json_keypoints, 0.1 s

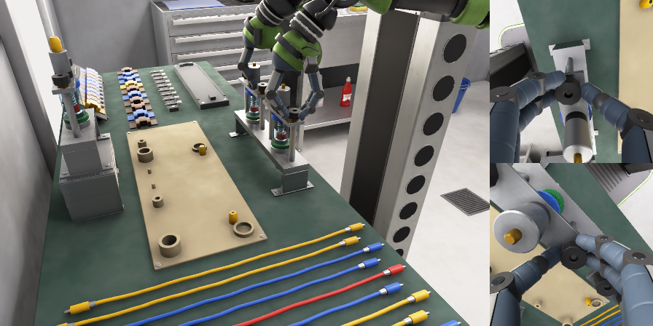R 272 -40 181, 0 -1 -100, -76 64 0, 16, tips 0 -17 144, 12 13 146, -12 19 147. L 278 130 182, 0 0 -100, 96 -26 0, 16, tips 0 17 144, 12 -14 145, -12 -19 147. Base. Camera 605 718 478, -30 -79 -53, -93 36 -2
{"right": {"points": [272.8, -39.1, 300.8, 286.3, -51.9, 180.9, 258.5, -28.4, 180.8], "thumb": [0.0, -17.4, 144.1], "index": [11.5, 13.3, 145.9], "middle": [-11.5, 18.8, 146.8]}, "left": {"points": [278.7, 129.2, 302.0, 296.0, 124.7, 182.0, 260.9, 134.3, 182.1], "thumb": [0.0, 16.8, 144.5], "index": [11.5, -14.2, 145.2], "middle": [-11.5, -19.1, 146.6]}, "base": [0.0, 0.0, 0.000]}

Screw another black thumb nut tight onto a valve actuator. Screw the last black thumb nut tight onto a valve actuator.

{"right": {"points": [274.1, -35.8, 304.6, 289.1, -49.0, 184.7, 259.4, -23.8, 184.6], "thumb": [0.0, -19.4, 144.2], "index": [11.5, 15.3, 146.0], "middle": [-11.5, 20.8, 146.8]}, "left": {"points": [277.7, 128.7, 305.8, 296.5, 123.3, 185.8, 258.3, 134.0, 185.9], "thumb": [0.0, 18.8, 144.5], "index": [11.5, -17.2, 145.2], "middle": [-11.5, -22.1, 146.6]}, "base": [0.2, 0.1, 0.000]}
